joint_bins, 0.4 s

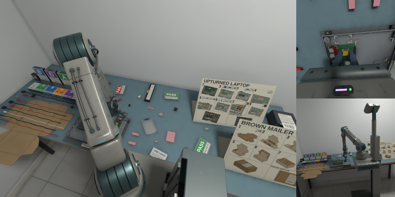R joints 49 45 -9 127 39 10 -93, 272 -320 36, 0 -1 -100, 0 100 -1, 23. Torso joints 606. Base. Head -74 49. Camera -55 75 815, 18 -64 -75, -96 -27 0

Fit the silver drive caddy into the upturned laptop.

128 113 117 135 125 138 134 54 128 128 128 128 128 128
